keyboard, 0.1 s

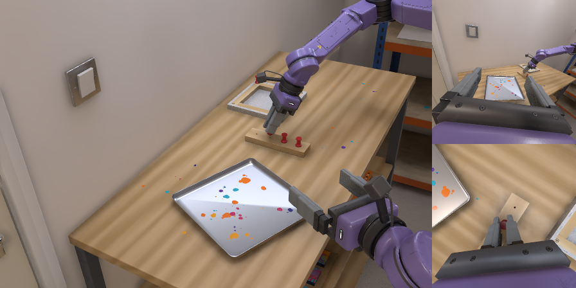R 122 761 1190, -41 91 -8, -18 0 98, 16. L 150 518 617, -46 7 89, 89 5 46, 94. Base. Camera 819, -3 56 83, 100 5 0

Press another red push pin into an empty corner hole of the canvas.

R> d7 r9 w13 e2 x16
